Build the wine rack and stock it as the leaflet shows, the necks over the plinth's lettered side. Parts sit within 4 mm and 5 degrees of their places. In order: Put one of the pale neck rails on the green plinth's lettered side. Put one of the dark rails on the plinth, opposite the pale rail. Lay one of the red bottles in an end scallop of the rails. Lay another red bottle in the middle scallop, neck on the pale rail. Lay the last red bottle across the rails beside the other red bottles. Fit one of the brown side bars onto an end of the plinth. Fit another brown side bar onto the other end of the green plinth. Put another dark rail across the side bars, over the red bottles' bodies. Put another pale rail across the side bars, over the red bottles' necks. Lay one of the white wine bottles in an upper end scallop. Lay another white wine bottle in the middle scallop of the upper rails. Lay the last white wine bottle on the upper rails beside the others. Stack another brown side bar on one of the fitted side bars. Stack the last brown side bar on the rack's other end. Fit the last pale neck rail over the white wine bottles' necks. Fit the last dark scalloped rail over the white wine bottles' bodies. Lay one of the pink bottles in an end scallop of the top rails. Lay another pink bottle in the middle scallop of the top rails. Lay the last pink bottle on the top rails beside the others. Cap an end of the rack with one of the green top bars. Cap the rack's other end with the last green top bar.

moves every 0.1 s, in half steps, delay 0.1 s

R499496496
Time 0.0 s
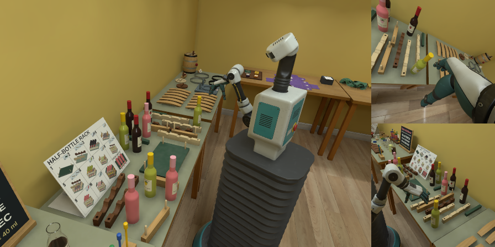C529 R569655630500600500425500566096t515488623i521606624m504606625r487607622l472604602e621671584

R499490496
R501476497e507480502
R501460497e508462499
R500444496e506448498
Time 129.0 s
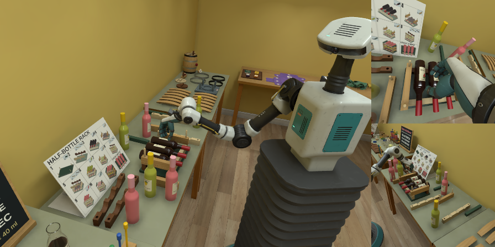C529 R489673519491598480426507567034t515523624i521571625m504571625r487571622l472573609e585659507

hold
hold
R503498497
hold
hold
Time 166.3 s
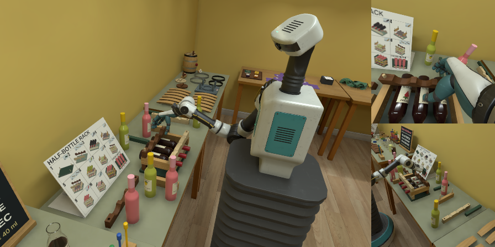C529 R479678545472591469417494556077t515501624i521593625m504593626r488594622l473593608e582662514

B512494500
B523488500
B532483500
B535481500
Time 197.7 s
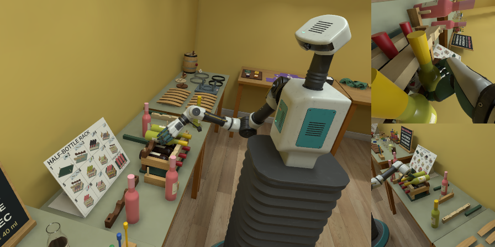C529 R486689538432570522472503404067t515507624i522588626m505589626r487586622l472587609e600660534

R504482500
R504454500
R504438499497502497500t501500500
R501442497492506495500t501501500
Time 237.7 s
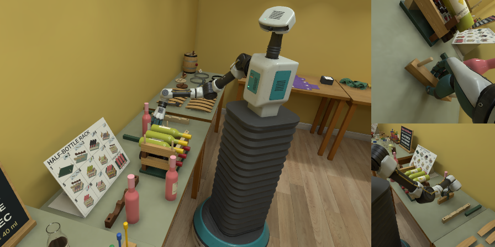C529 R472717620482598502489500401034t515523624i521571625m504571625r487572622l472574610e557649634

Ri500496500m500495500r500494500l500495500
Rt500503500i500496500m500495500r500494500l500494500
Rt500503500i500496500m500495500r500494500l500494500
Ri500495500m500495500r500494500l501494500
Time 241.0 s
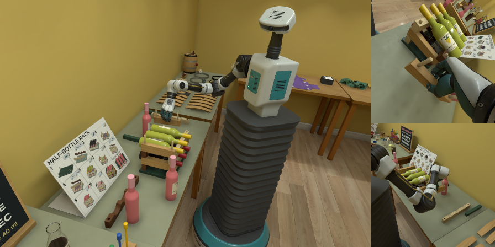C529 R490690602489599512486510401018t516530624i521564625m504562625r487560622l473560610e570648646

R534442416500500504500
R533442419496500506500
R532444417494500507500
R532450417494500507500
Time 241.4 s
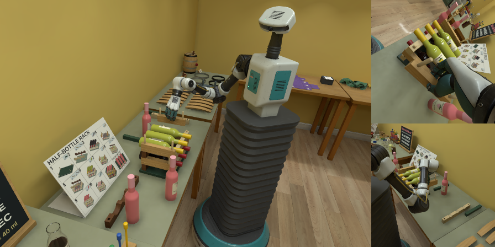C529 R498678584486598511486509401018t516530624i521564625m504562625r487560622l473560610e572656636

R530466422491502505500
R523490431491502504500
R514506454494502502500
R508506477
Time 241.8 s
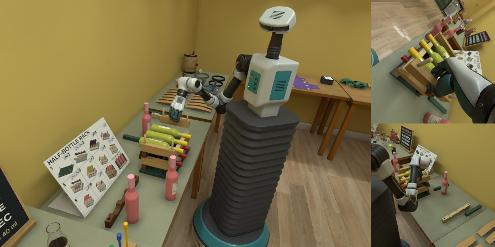C529 R503674569482598505484502401018t516530624i521564625m504562625r487560622l473560610e575666616

R502500495
hold
hold
hold
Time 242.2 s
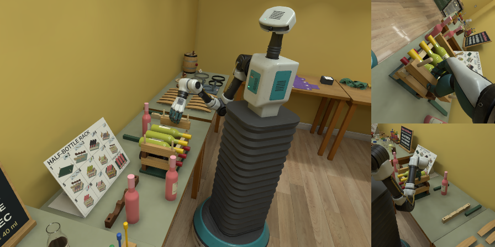C529 R504675568482598505484502401018t516530624i521564625m504562625r487560622l473560610e576667611

hold
R500498494
hold
hold
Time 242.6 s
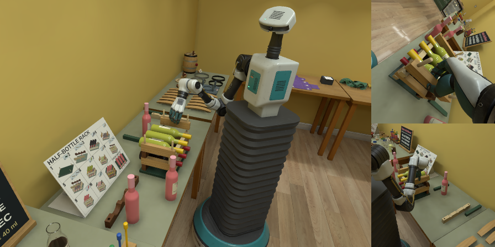C529 R503675567482598505484502401018t516530624i521564625m504562625r487560622l473560610e576667611

R502496499500500500500
hold
R502498499
R502504499
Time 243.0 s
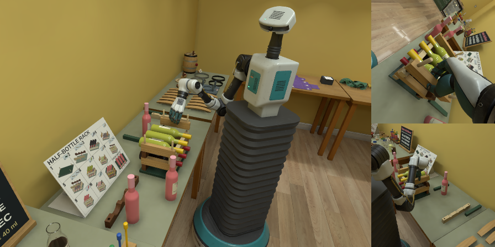C529 R503675568482598505484502401018t516530624i521564625m504562625r487560622l473560610e576667611

R504508500500502500500
R504506500
R502504499
R499504498
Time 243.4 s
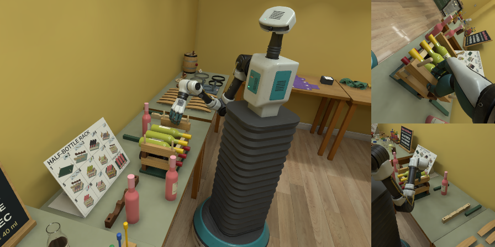C529 R504677568482598505483502401018t516530624i521564625m504562625r487560622l473560610e578668612

R501506497
R501506497
R501506497
hold
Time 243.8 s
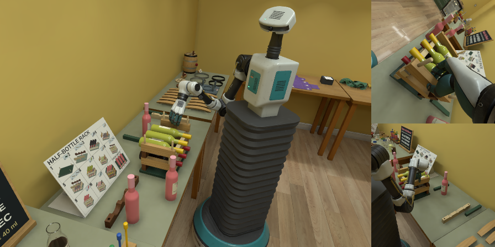C529 R504678568482598505483502401018t516530624i521564625m504562625r487560622l473560610e579668611

hold
hold
R501502497
R501508497
R501508497
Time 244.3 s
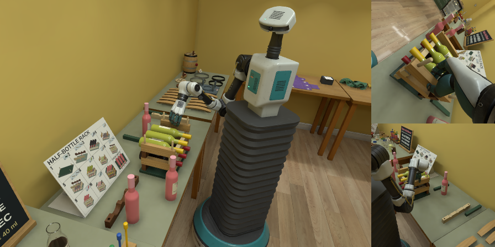C529 R504679568482598505483502401018t516530624i521564625m504562625r487560622l473560610e579668611

R501504497t500519494i499489497m500494498r501498499
Rt500507498i500496499m500498499r500499500
Rt500499500i500501500m500501500r500501500l500501500
Rt500497500i500503500m500503500r500503500l500504500
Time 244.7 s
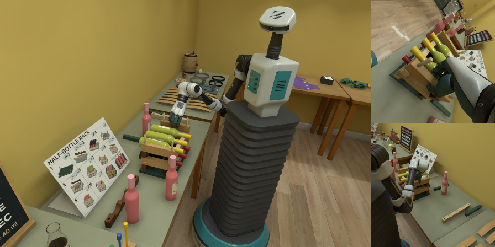C529 R504681568482598505483502401019t516529624i521564625m504562625r488561622l473560610e580668611

Rt500495500i500505500m500505500r500505500l500506500
Rt500494500i500507500m500508500r500510500l499512500
Rt500496500i500504500m500506500l500509500
Rl500507500
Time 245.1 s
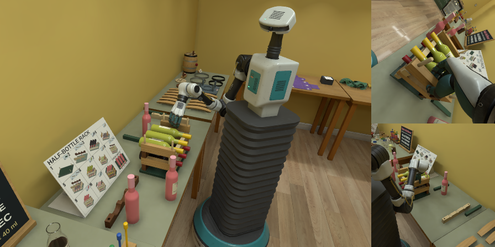C529 R504681568482598505483502401027t516525624i521568625m504566625r487564622l473565610e580668611

R501492497t499500500
R501468497
R502446499500502500500
R502446499500512500500
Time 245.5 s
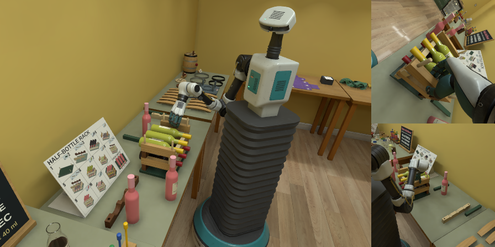C529 R504679568482598505483502401034t515522624i521571625m504571625r487571622l473573610e579668611

R501462502497524499500
R500478506497532497500
R501488515498536494500
R501492519499538496500
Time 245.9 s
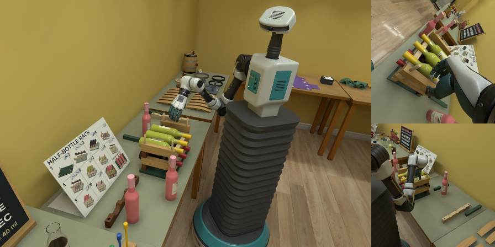C529 R504670569484599506468500405034t515522624i521571625m504571625r487572622l472573610e577667611

R499494524499538496500
R498498529499538496500
R498500533499538498500
R497502536501538497500
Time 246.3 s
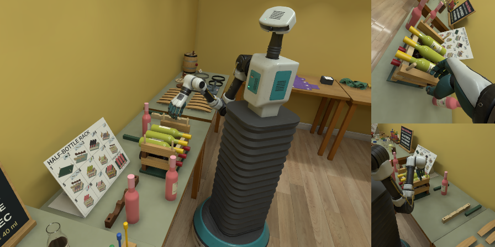C529 R504670575490599508444501417034t515522624i521571625m504571625r487572622l472573610e580668614

R495502538501538497500
R492504541501540497500
R491508542501540497500
R491510544503538497500
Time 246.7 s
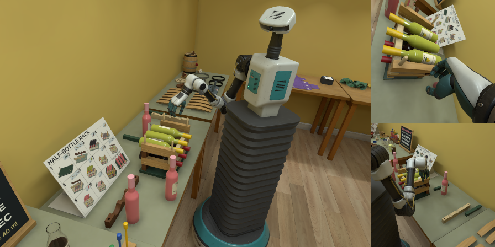C529 R503671582493599510425501434034t515522624i521571625m504571625r487572622l472573610e583667620

R491512544503538497500
R487512546501538497500
R487512546502538499500
R489514549504538499500
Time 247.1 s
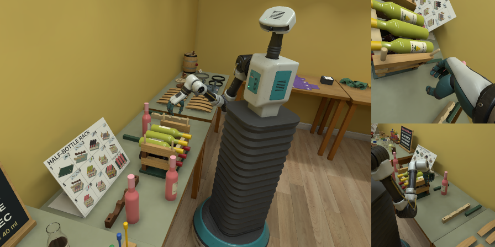C529 R500674593500599512408504461034t515522624i521571625m504571625r487572622l472573610e584665626

R488516547502538499500
R489516549502540499500
R489516549502538499500
R490518551502538499500
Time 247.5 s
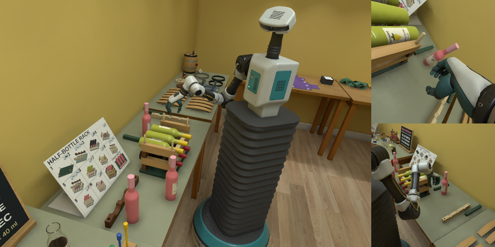C529 R498677603503599512401505485034t515522624i521571625m504571625r487572622l472573610e585662632

R490518551502540499500
R490518551502540499500
R490518551503538501500
R490518551503538501500
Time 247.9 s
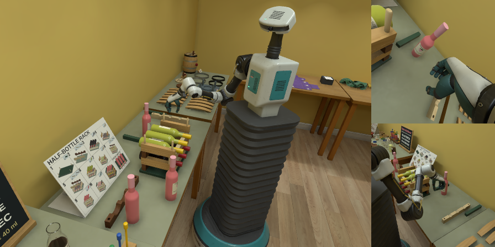C529 R496682615508599511402506518034t515522624i521571625m504571625r487572622l472573610e585659637

R492520550503538501500
R492520552503538501500
R492520552501538502500
R492518552501538504500
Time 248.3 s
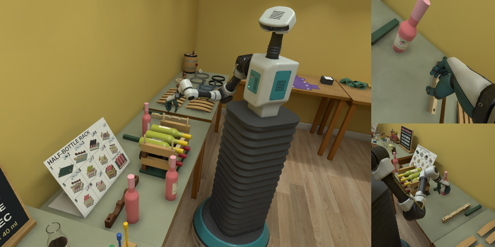C529 R494686627510599509411505545034t515522624i521571625m504571625r487572622l472573610e584657640

R494518552501538504500
R495520549501540504500
R495520549501538504500
R495520549501538504500
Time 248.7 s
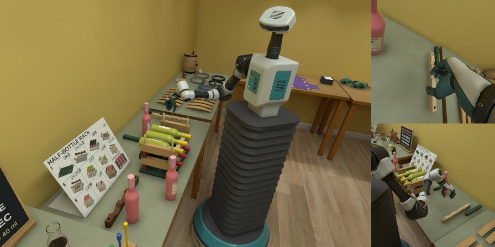C529 R492691638510599506427503568034t515522624i521571625m504571625r487572622l472573610e582655643

R496518546501538504500
R498518546501540504500
R498518544502538506500
R499518541500538506500
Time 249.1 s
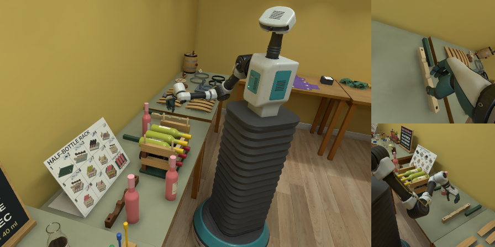C529 R491696649509599504449501586034t515522624i521571625m504571625r487572622l472573610e579654643

R500520539500538506500
R500518534500538504500
R501518530500538504500
R500518523500538506500
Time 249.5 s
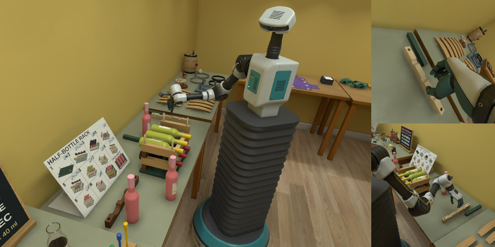C529 R491701657506600501475500597034t515522624i521571625m504571625r487572622l472573610e575654641

R503518518500538506500
R502518512500538506500
R503516507500536506500
R501508502501522504500
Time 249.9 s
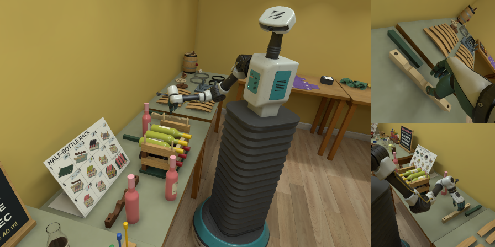C529 R491705662502600500503500600034t515522624i521571625m504571625r487572622l472573610e571655638

hold
R501498497
hold
R501500497
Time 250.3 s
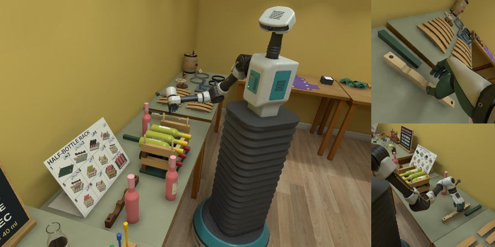C529 R490707662500600500513500599034t515522624i521571625m504571625r487572622l472573610e569655635

R501522497
R499546498
R501550497
R501540497
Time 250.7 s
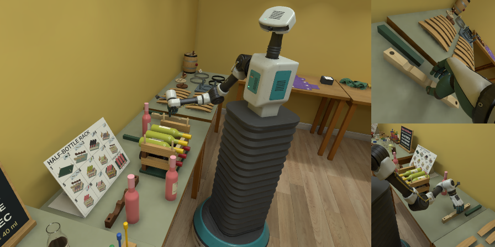C529 R490714662500600500513500599034t515522624i521571625m504571625r487572622l472573610e568657633

R501528497
R501518497
R501508497
R501500497498500501500
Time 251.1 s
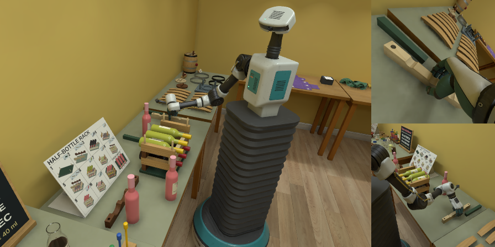C529 R490720662500600500513500599034t515522624i521571625m504571625r487572622l472573610e567658629

hold
R502496499
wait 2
R500496500
R501496502
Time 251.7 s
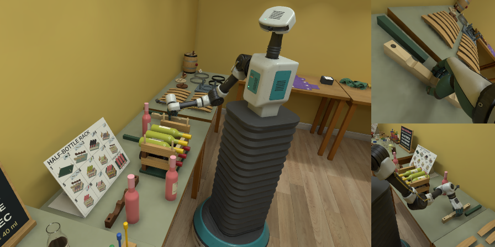C529 R490720662500600499513501599034t515522624i521571625m504571625r487572622l472573610e567658629

hold
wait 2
Rt500504500i500496500m500495500r500495500l500496500
hold
Ri500496500m500495500r500495500l500496500
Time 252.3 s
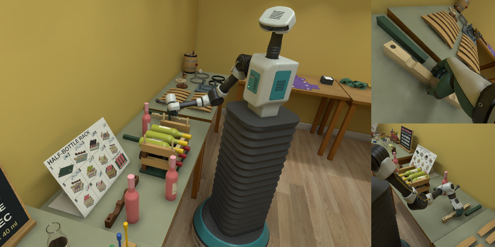C529 R490720663500600499513501599032t515523624i521570625m504570625r487571622l472573610e567658630

Rt500503500i500496500m500495500r500495500l500495500
Rt500503500i500496500m500495500r500495500l500495500
Ri500496500m500495500r500495500l500494499
Rt500499500i500499500m500500499r500496500l500495499
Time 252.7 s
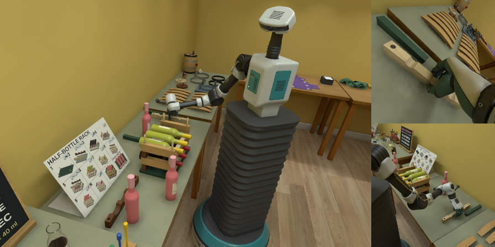C529 R490720663500600499513501599022t515527624i521565625m504564625r487564622l472566610e567658630

Rt501510498i500496499m500498499
Rt502520494i499491497m500496498
Rt503526491i499488496m500494498r500496499
Rt502524491m501493497r501495498
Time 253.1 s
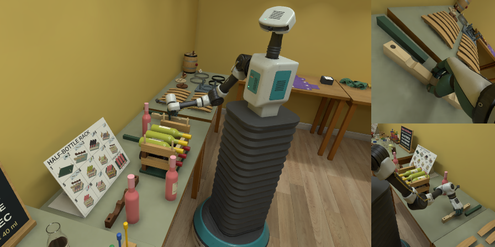C529 R490720662500600499513501599020t515529624i521564625m504563625r487561622l472562609e567658630

Rt502524491i500485495m501491497l500498500
R501494497
R501490497
R501482497m500492497
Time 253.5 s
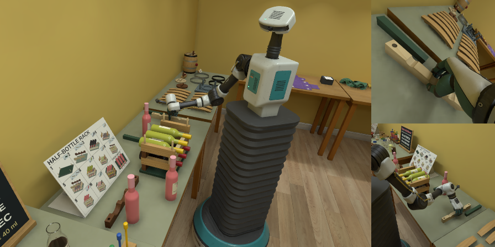C529 R490720662500600499513501599018t516530624i521564625m504562625r488560622l472560609e567658630

R502474499
R502466499
R502456499
R502456499
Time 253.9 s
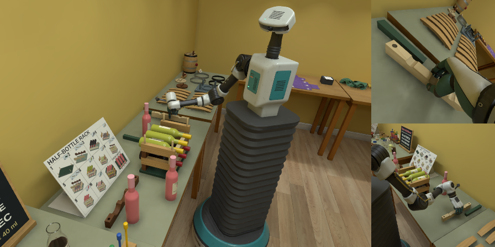C529 R490717662500600499513501599018t517530624i522564625m504562625r488560621l472560609e568657632

R501462497t500524491r500497499
R499474498
hold
hold
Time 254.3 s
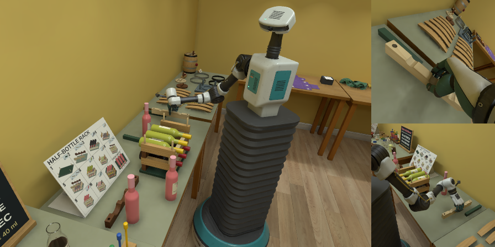C529 R490709662500600499513501599018t516530624i522564625m504562625r488560622l472560609e569656635

hold
R501482504501486491500
R500468511499474481500
R500462517498468477500
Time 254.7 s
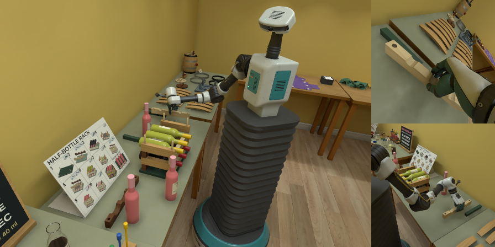C529 R490707663505600500506500600018t516530624i522564625m504562625r488560622l472560609e569655635

R499464515498468479500
R501464515500468478500t499524491
R501464515498470477500
R501464515498470477500
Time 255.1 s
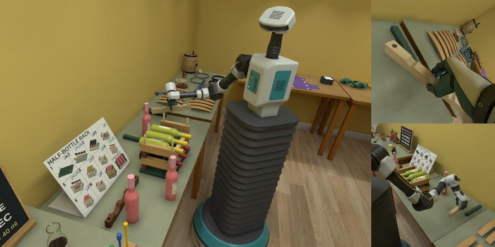C529 R491700667521598502483502599018t516530624i522564625m504562625r488560622l472560609e567652640

R501464515498468479500
R502464516498468479500
R504464516498468479500
R503464514498468479500
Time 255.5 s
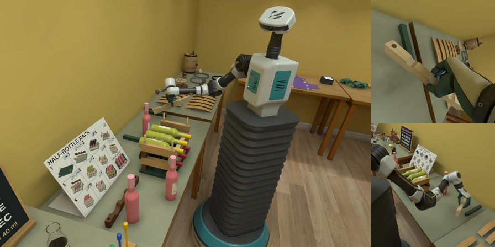C529 R492693671536593507462508592018t516530624i522564625m504562625r488560622l472560609e566648644

R503464514498468477500
R504466516498470477500
R505464518497468480500
R504466516497468480500
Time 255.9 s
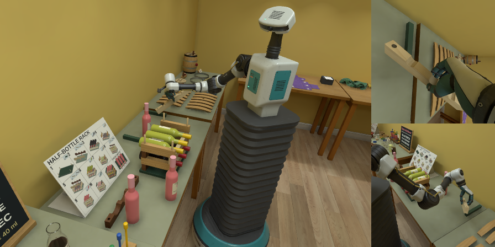C529 R493686675548587515444517581018t516530624i522564625m504562625r488560622l472560609e565644648

R505466518497468480500
R506466517497468480500
R506466517498468479500
R504468516498468479500
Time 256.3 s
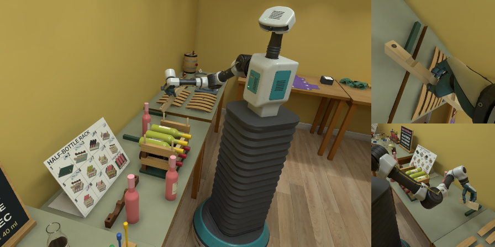C529 R494680679555579526429529564018t516530624i522564625m504562625r488560622l472560609e565638653

R503470514497470482500
R504478509498482488500
R503490503499494496500
hold
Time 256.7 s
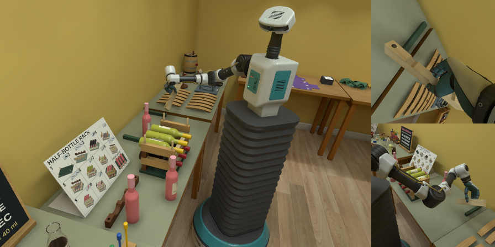C529 R494675682559573534423538551018t516530624i522564625m504562625r488560622l472560609e565634657

Rt498524491m500491496
hold
B501503498
B502508496
